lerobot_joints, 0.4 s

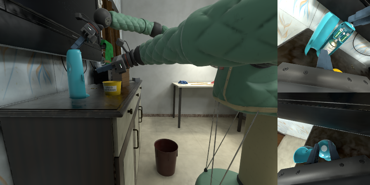R joints 118 9 -112 77 92 -46 -135, 964 190 1191, 60 33 -73, 48 -88 0, 28. L joints 85 56 -85 125 16 -73 -78, 827 235 1084, 96 5 -29, 15 -94 32, 0. Torso joints 606. Base. Camera 598 786 1077, 9 -98 -17, -100 -9 -2
{"right_j1.pos": 118.5, "right_j2.pos": 9.2, "right_j3.pos": -111.9, "right_j4.pos": 76.7, "right_j5.pos": 91.9, "right_j6.pos": -46.3, "right_j7.pos": -135.5, "right_grip.pos": 25, "left_j1.pos": 85.2, "left_j2.pos": 56.2, "left_j3.pos": -85.0, "left_j4.pos": 124.6, "left_j5.pos": 16.5, "left_j6.pos": -72.7, "left_j7.pos": -78.4, "left_grip.pos": 0, "t1.pos": 605.8, "forward.pos": 0.0, "left.pos": 0.0, "turn_left.pos": 0.0}

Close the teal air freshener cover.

{"right_j1.pos": 117.9, "right_j2.pos": 8.8, "right_j3.pos": -112.5, "right_j4.pos": 76.1, "right_j5.pos": 93.0, "right_j6.pos": -46.6, "right_j7.pos": -136.3, "right_grip.pos": 25, "left_j1.pos": 89.4, "left_j2.pos": 62.2, "left_j3.pos": -90.3, "left_j4.pos": 121.7, "left_j5.pos": 23.5, "left_j6.pos": -63.2, "left_j7.pos": -100.4, "left_grip.pos": 0, "t1.pos": 604.1, "forward.pos": 0.1, "left.pos": 0.0, "turn_left.pos": 0.0}
